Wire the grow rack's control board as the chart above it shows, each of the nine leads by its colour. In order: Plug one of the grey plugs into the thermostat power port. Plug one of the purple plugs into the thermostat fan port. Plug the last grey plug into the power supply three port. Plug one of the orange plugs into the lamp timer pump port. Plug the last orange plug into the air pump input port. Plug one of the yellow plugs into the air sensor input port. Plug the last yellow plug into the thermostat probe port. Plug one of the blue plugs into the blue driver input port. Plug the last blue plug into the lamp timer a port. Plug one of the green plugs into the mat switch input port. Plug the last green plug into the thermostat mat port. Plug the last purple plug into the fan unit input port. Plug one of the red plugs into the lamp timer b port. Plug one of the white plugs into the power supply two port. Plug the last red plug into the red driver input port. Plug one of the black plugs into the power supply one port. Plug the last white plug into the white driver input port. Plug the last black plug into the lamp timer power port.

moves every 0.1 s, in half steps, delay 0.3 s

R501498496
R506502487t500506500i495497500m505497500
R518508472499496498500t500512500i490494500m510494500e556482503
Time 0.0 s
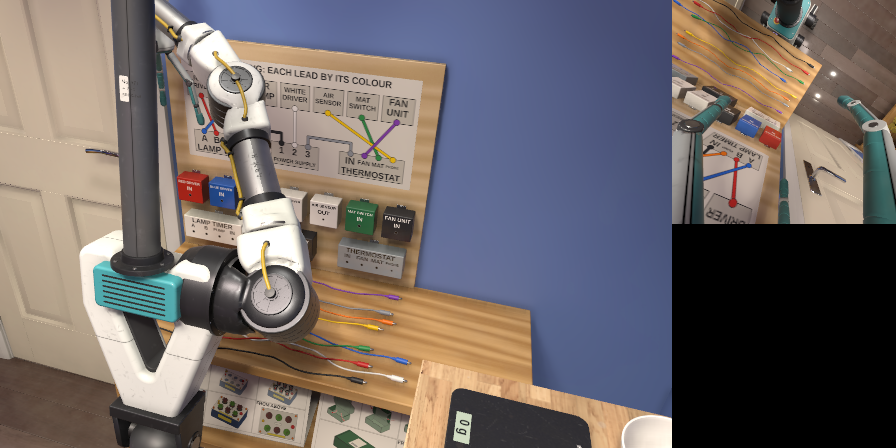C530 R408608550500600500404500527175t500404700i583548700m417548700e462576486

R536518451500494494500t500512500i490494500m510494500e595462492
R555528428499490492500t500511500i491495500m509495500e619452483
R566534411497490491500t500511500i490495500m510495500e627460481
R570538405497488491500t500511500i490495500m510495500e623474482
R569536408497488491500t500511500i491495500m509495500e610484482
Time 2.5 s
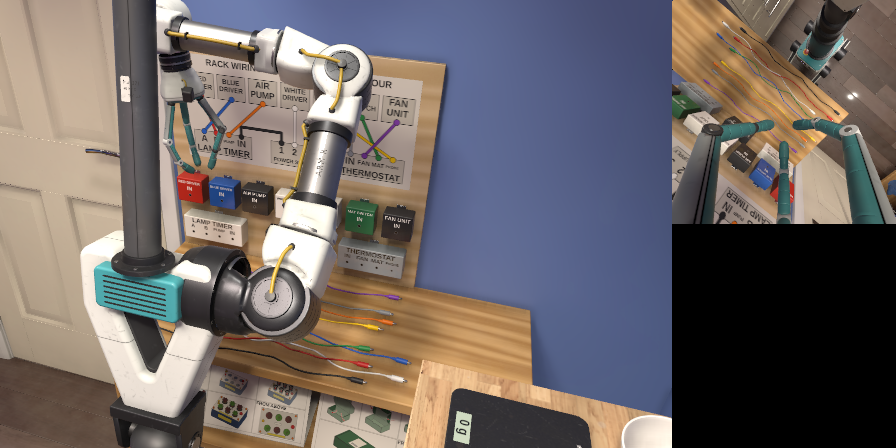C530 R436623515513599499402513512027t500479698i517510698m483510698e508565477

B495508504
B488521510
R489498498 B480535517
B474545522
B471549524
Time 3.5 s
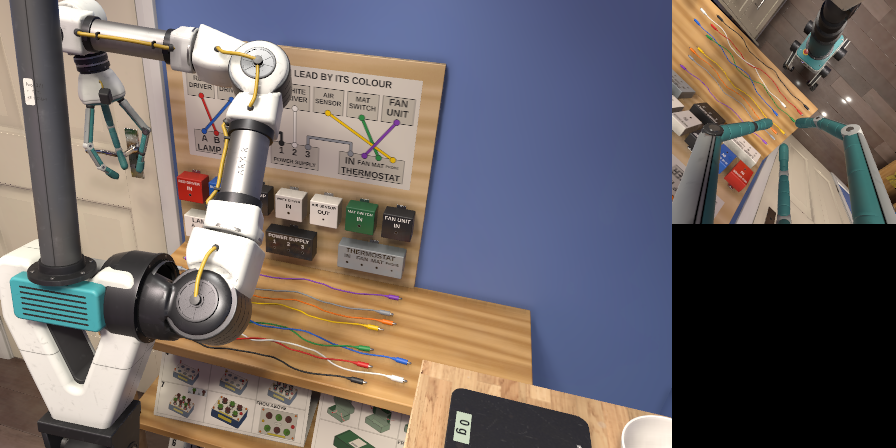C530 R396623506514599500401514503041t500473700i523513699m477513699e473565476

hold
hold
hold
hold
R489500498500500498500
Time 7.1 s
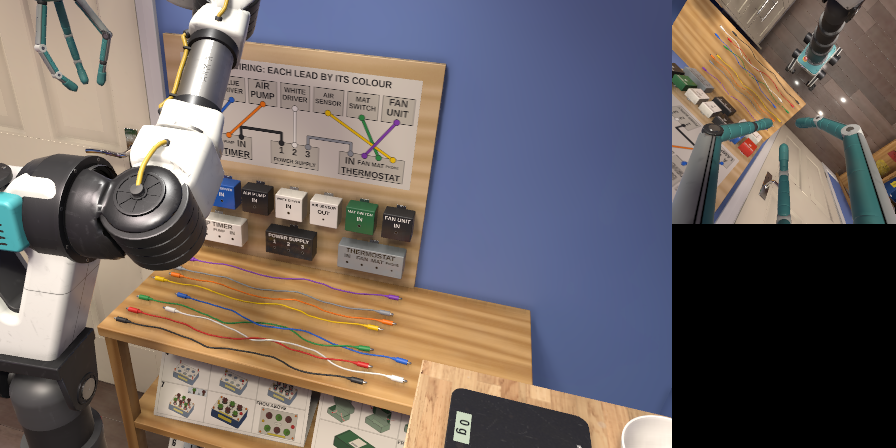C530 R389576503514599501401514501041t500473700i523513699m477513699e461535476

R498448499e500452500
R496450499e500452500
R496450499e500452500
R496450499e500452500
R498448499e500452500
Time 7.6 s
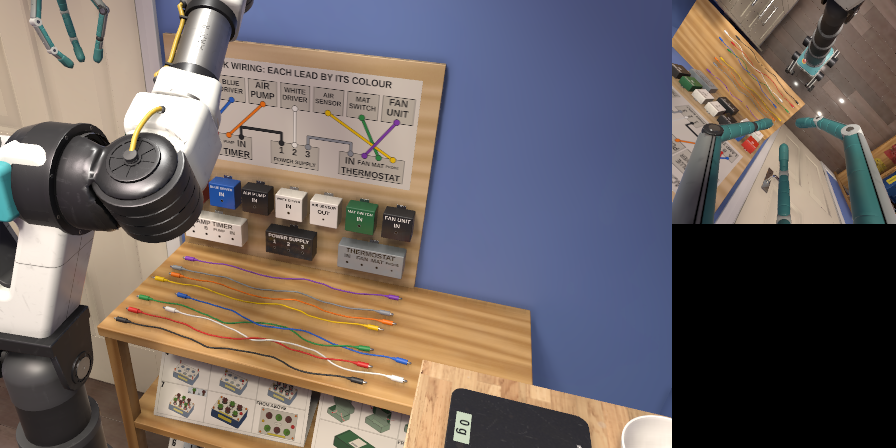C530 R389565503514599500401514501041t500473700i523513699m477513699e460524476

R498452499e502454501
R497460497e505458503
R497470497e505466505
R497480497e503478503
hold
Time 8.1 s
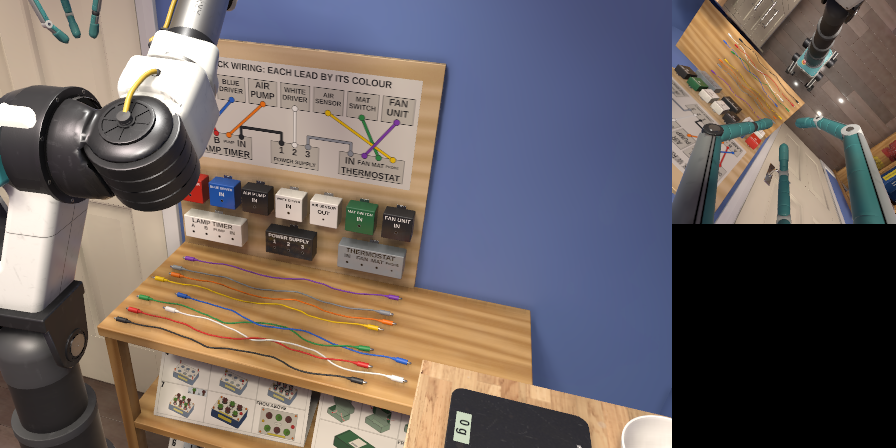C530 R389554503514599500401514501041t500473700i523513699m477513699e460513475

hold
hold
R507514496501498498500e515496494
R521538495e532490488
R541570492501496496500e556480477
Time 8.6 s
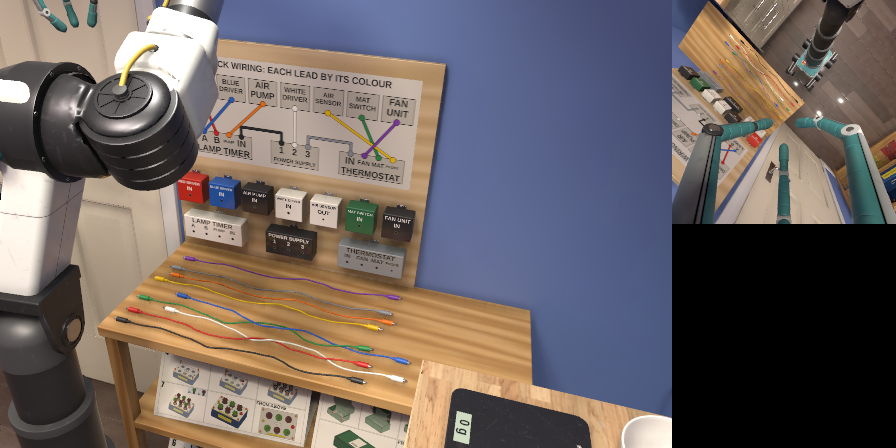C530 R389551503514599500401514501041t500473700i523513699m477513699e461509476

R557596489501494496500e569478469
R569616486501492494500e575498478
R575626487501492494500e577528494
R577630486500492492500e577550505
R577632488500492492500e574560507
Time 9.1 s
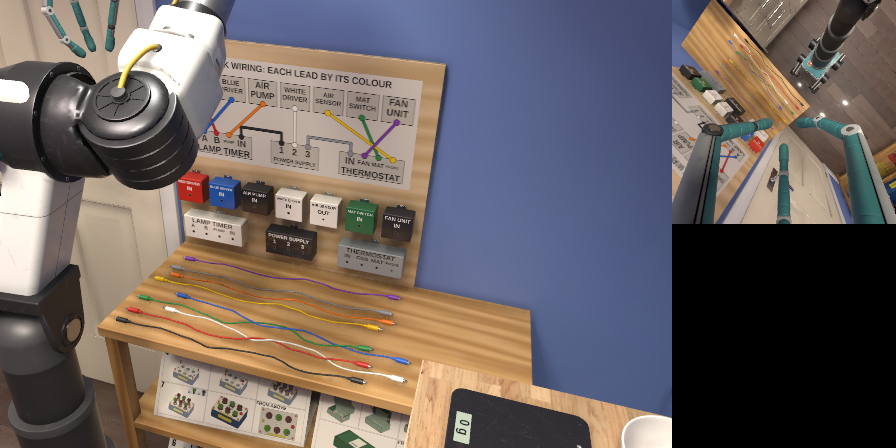C530 R397564502516599501401516498041t500473700i523513699m477513699e469506472

R577632486500492492500e571564506
R576632484501492494500e569568504
R574632485501492494500e566568501
R574632485501492494500e563566498
R575632487502492491500e559570497
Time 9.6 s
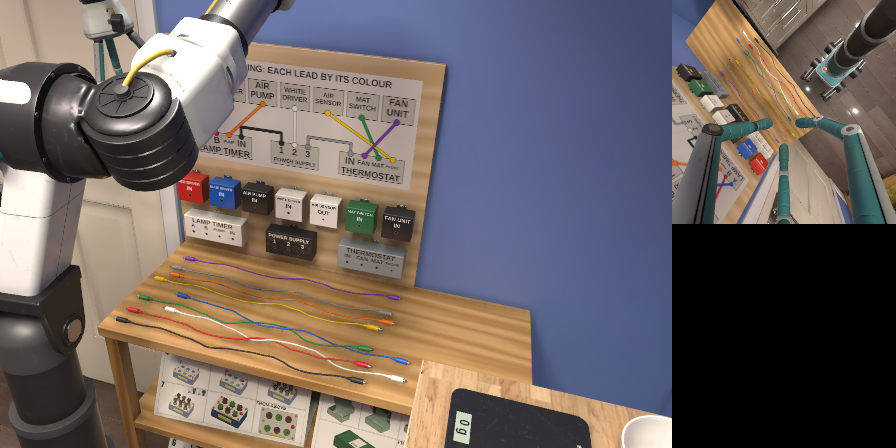C530 R415593500522598503403522492041t500473700i523513699m477513699e485515472

R577630486502492491500e558574495
R576632484502492491500e556580493
R576630484501490494500e556584487
R576632484501490494500e559596482
R577632486503492493500
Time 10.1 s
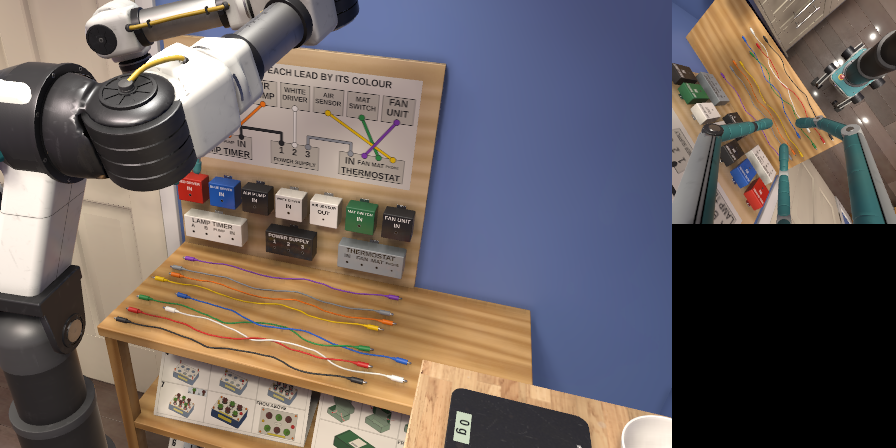C530 R433623498527596505405527486041t500473700i523513699m477513699e498530473

R577632486502492491500
R575630487502492491500
R571622486502492491500
R565612487503492493500
R557596489503494495500
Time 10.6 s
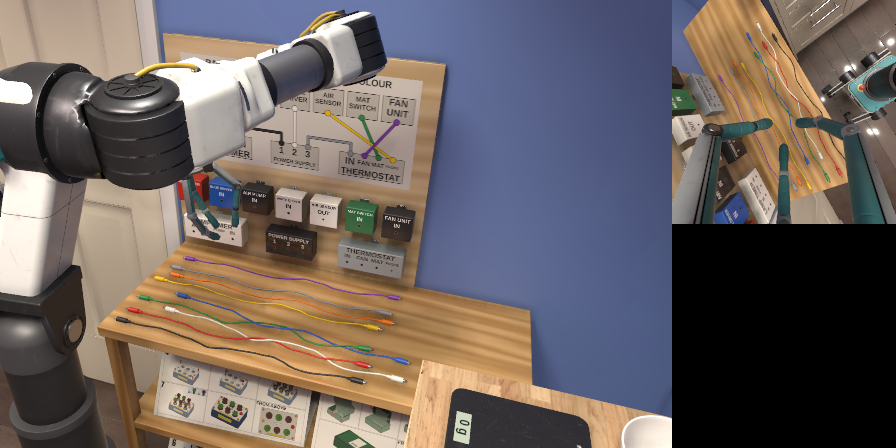C530 R449649496531595507407532481041t500473700i523513699m477513699e509549470

R545580491503494495500e530564468
R533558492e522556472
R521540493501496498500
R512518497
hold
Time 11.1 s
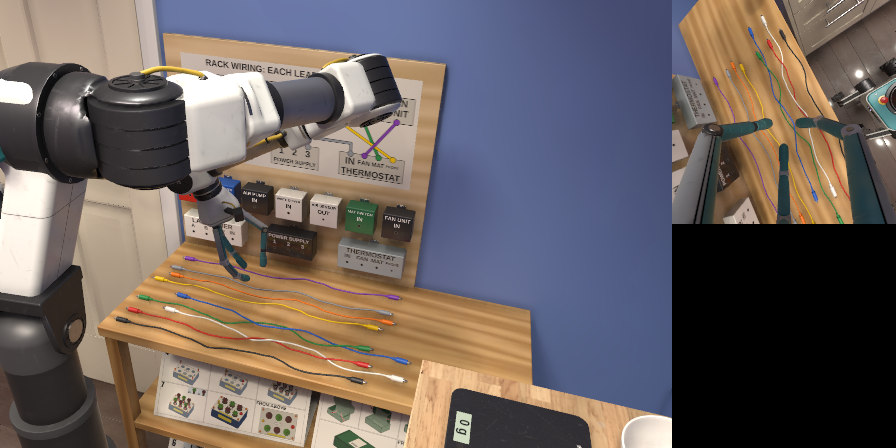C530 R464675494536593509410537476041t500473700i523513699m477513699e516564464

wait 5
R496496499
hold
hold
hold
R502506500499506496500
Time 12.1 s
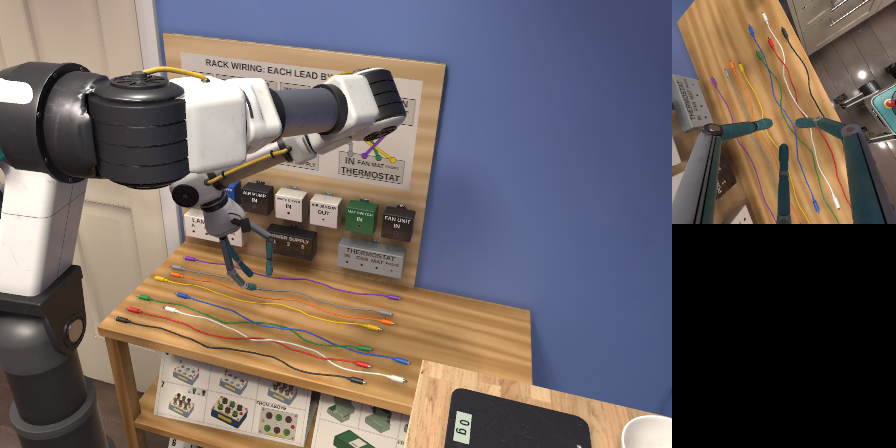C530 R467679494536593510411538475041t500473700i523513699m477513699e518569462

R510514500500512490500
R518524500500520484500
R524532498499526480500
R528536498498530476500
R531538499498532476500
R531538499500532473500
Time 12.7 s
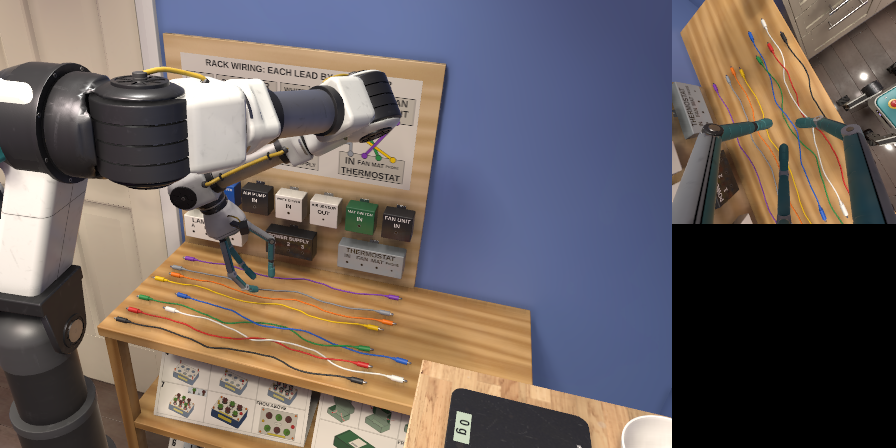C530 R468680494540591509411540479041t500473700i523513699m477513699e515571464

R531540499500532475500
R531540499500530473500
R533540500498530476500
R531538501498528476500
R529534499499528480500
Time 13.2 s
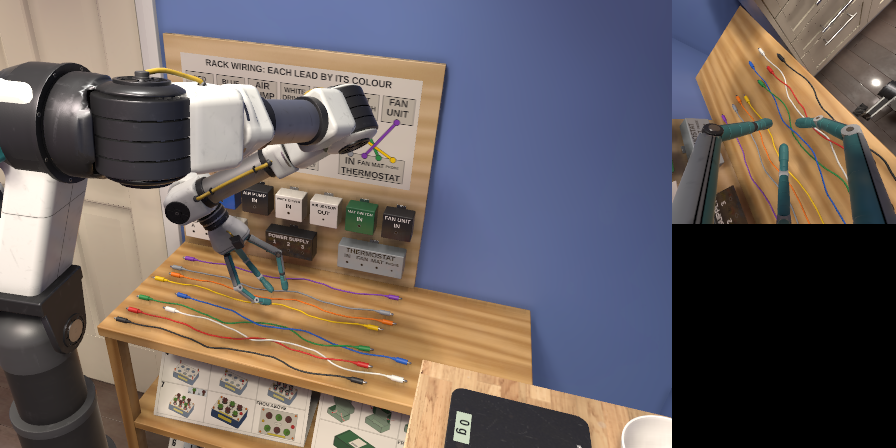C530 R477689493557582495418557501041t500473700i523513699m477513699e507579469

R522528499500524482500
R518522500501518485500
R514516499501514487500
R510510500
R504506499501506496500
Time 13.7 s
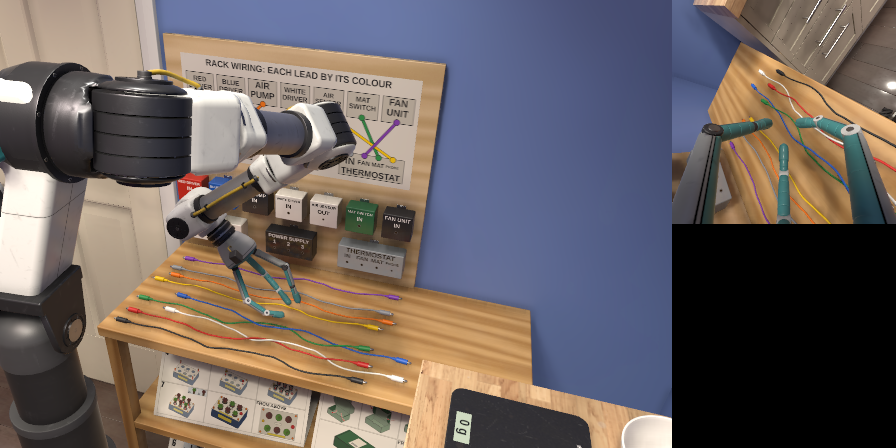C530 R485697492568571481431571517041t500473700i523513699m477513699e499588472

R500502498500502498500
hold
hold
hold
R521526495t500503500i497499500m502499500e503508495
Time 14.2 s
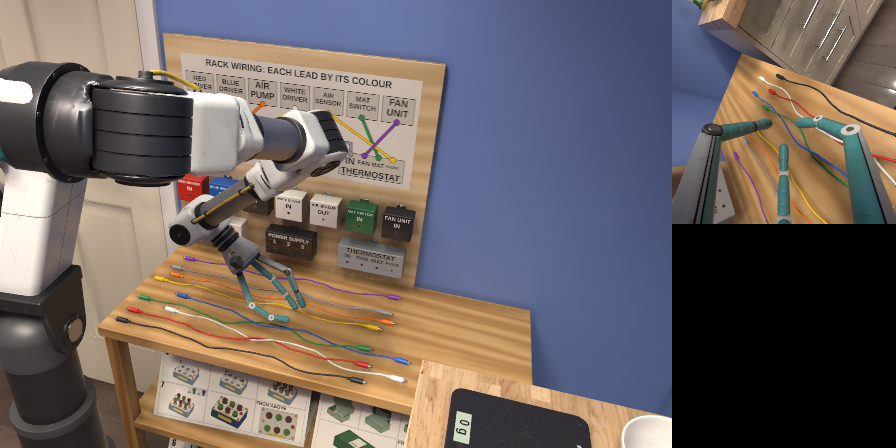C530 R487699492570567476437574522041t500473700i523513699m477513699e496591473

R545554491t500506500i496498500m504498500
R561580488i496498500m504498500
R555584489t500506500i496497500m504498500e507552470
R539574491t500506500i496498500m504498500e504556466
R521554493502498501500t500506500i496498500m504498500e500548473
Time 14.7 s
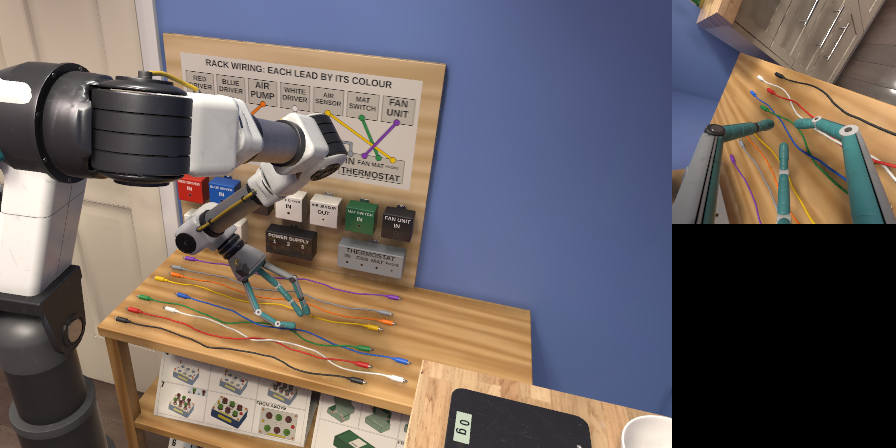C530 R492705491571566475437575521034t500478700i520512699m479512699e496593472

R507532496t500506500i496498500m504498500
R499514496t500506500i496498500m504498500
R497506495t500506499i496498500m504499500
Rt500506500i496499501m504499501
R498502492t500505500i496500501m504500501
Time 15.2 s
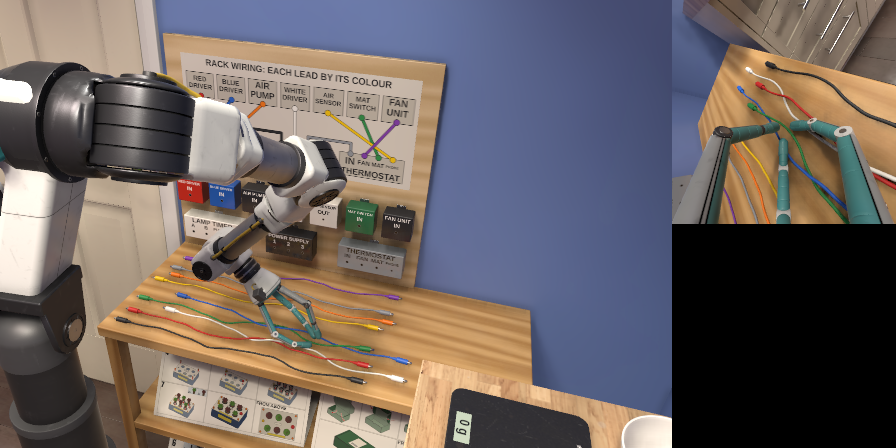C530 R499719490570567476437574521018t500487700i515507699m485507699e496603467

Rt500504501i496500501m504500501
R496500493t500505500i495499500m505500500
Rt500506500i495499500m505499500
R497496495t500506499i495499500m505499500
R497492497i495498500m505499500
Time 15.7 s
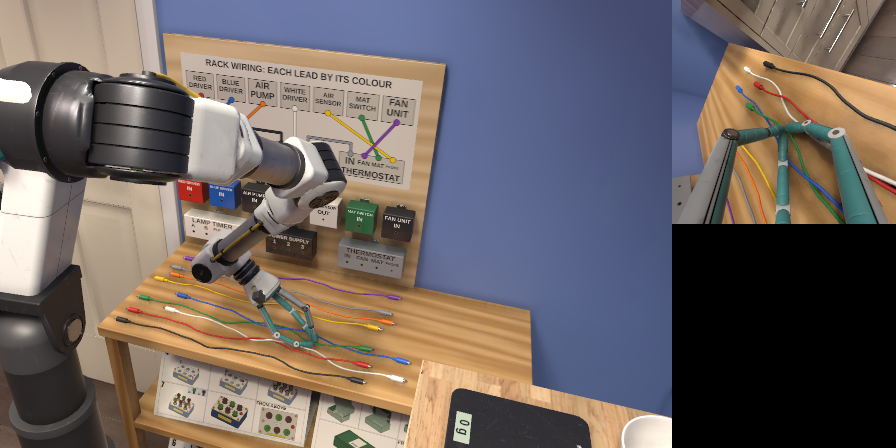C530 R499719490570567477436574521003t500495700i508503699m491503699e496604466

R497486497i494498500m506498500
R496474499i494497499m507497499
R494444499i492495499m507496499
R492416502t500505498i494496497m506497497
R490404502t500511496i487492494m513493494
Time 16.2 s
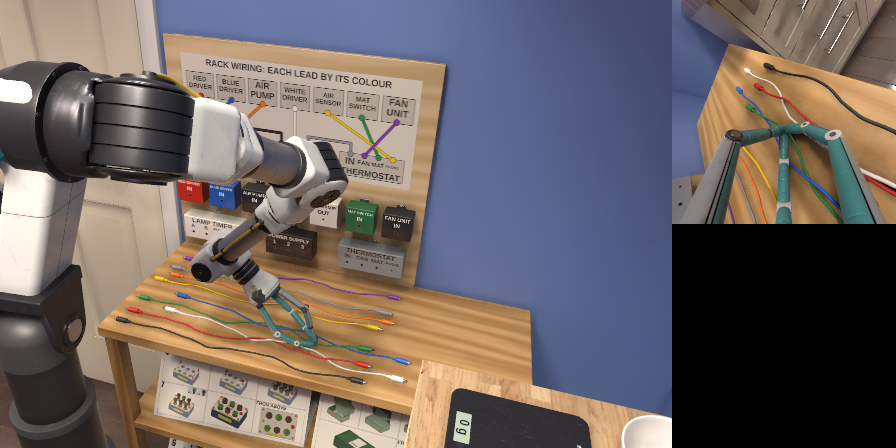C530 R498719489570567477436574521000t500497701i506504701m493504701e497603466

R490412500t500501499i496498498m504498498e528448506
R490440500
hold
Rt500504498i495497498m506497498
Ri494496497
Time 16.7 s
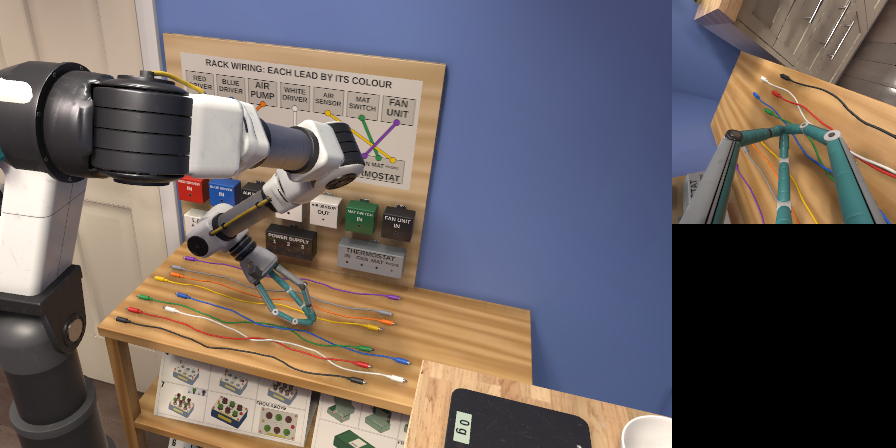C530 R497702490570568477436574522000t500496701i505504701m494503701e503594466

hold
Rt500505498i493496497m507496497
hold
Rm508496497
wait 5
Ri493497497m507497497
Rt500504498
hold
Rt500505498i492496497m508496497
R500502498t500504498i493497497m507497497
R501518498t500499499i498500498m502500498
R505538495500502498500t500491499i506504499m494504499
R507560494t500487500i510506500m491506500
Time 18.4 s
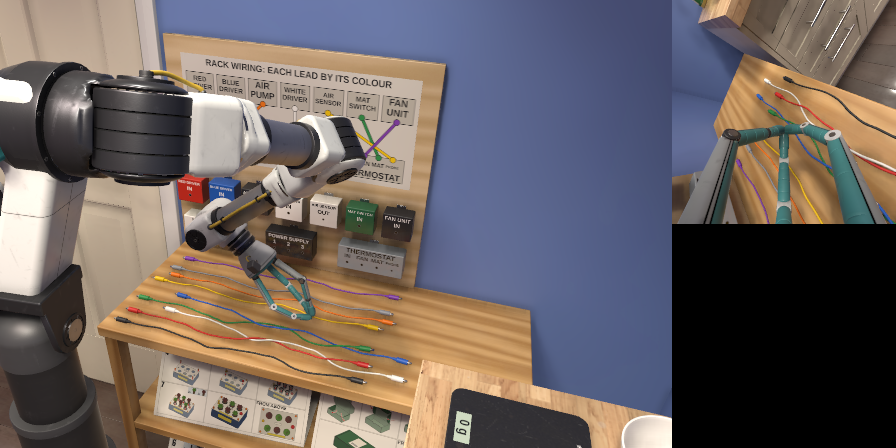C530 R496700490570567477436574521000t500495700i505503700m495503700e504592467

R509570494
R509568494i505503500m495503500
R505558495t500499500
R501542498t500501500
R499530496i500499500
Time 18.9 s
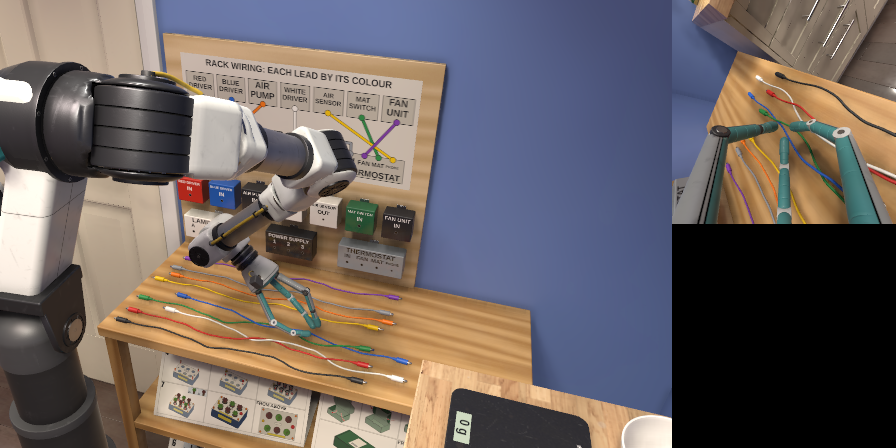C530 R498711489571566475437575522021t500483699i514509700m486509700e500598467

R498516499m501499500
R498510499i499500500
R501506498i500503501
Ri500505501
Ri499506502m500503501
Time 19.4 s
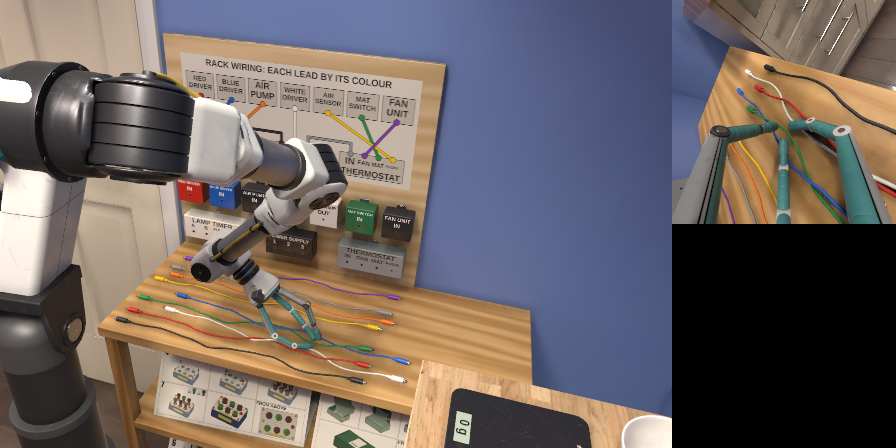C530 R499718489571566475437575522020t500483699i514506699m485508699e496604466

Ri499507502
Ri499508502m500504501
Ri499509502
Ri499510502m500505501
Ri499510502
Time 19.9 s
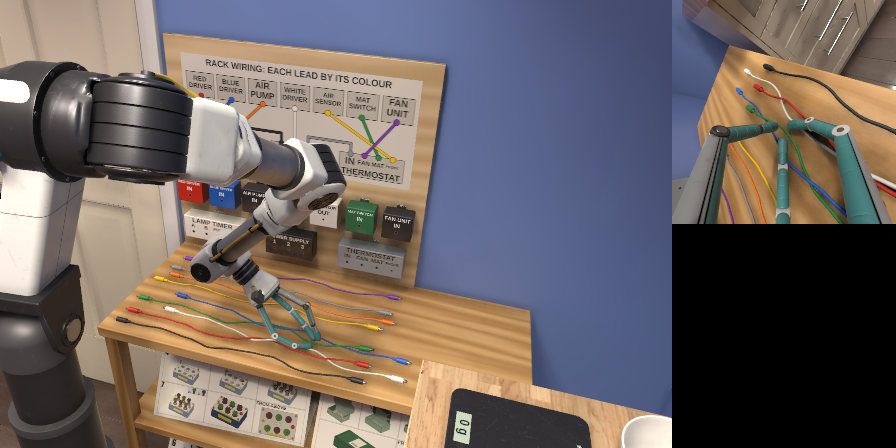C530 R498719489570567476437575522019t500483699i514504699m486506699e496604466

Ri499511502m500505501
Rt500504500i496504501m504501500
R504502499t500505500i495501501m505499500
R504500501t500505500
R505500503t500505500i494501500m504498500
R503500503t500505500i494501500m504498500
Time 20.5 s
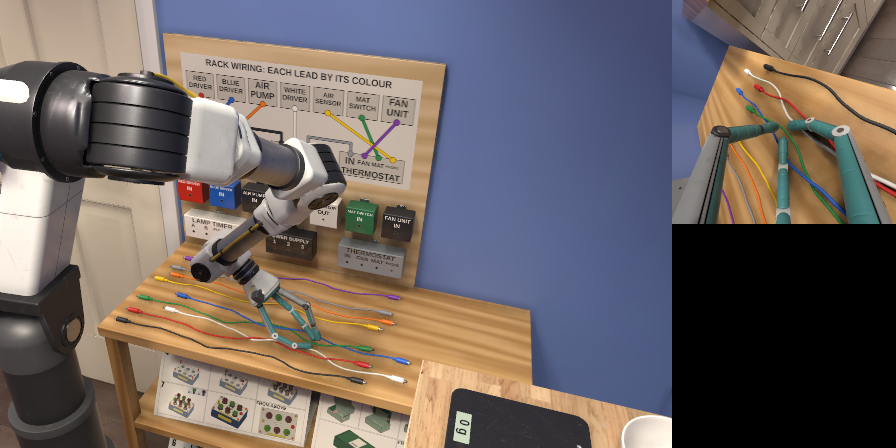C530 R498719489570567475437575522016t500485699i514504699m487506699e496604466

Rt500505500i494501500m504498500
R498500500t500505500i494501500m504498500
R498500499t500505500i494501500m504498500
Rt500506500i494500500m504497500
R500500498t500507500i493500500m505497500
